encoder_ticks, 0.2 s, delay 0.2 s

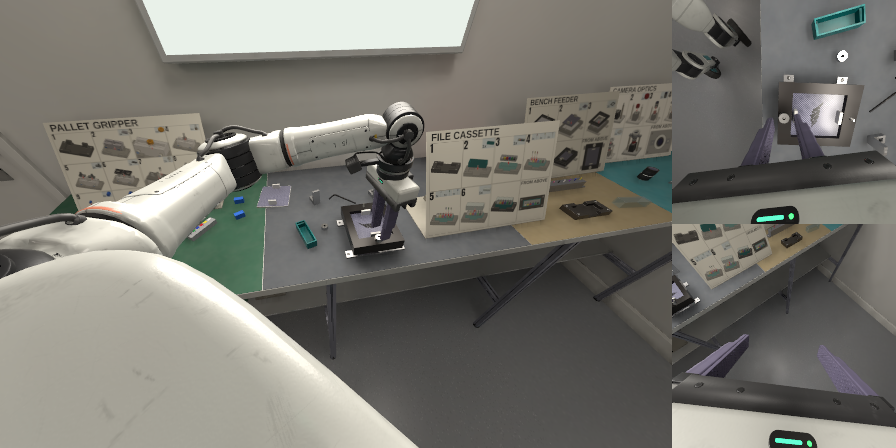R joints 47 130 -12 142 -58 62 36, 326 -328 324, 56 4 -83, 0 -100 -5, 128. L joints 77 35 -72 86 -101 99 -163, 520 191 102, 0 0 -100, 53 85 0, 37. Torso joints 401. Base. Head 36 45. Camera 135 48 513, 57 42 -71, 59 -80 0
2586,3525,1907,3659,1385,2756,2455,128,2928,2444,1226,3031,896,3180,194,37,401,0,0,2048,2463,2560

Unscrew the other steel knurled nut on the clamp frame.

2587,3525,1907,3659,1385,2756,2455,128,2903,2444,1214,3027,877,3149,191,37,401,0,0,2048,2461,2559
